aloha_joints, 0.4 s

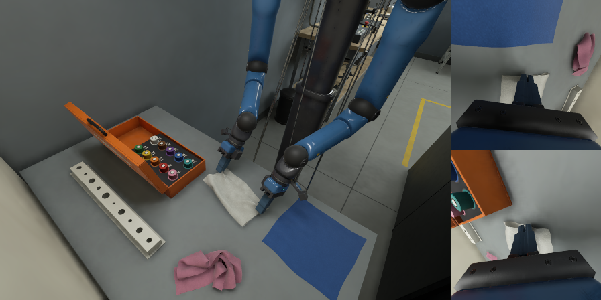R joints -28 -15 96 -25 -57 -41, 417 -123 26, 53 -11 -84, -82 17 -54, 2. L joints -18 -10 92 -5 -49 -81, 464 105 26, 53 -11 -84, 82 -17 54, 2. Torso joints 845. Base. Camera 883 252 701, -58 -44 -69, -63 77 4
[-0.317, -0.182, 1.611, -0.087, -0.862, -1.419, 0.02, -0.493, -0.267, 1.682, -0.429, -0.996, -0.714, 0.02, 0.845, 0.000, 0.000, 0.000]

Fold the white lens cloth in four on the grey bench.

[-0.319, -0.206, 1.627, -0.085, -0.845, -1.415, 0.01, -0.513, -0.282, 1.692, -0.438, -1.000, -0.692, 0.01, 0.845, 0.000, 0.000, 0.000]
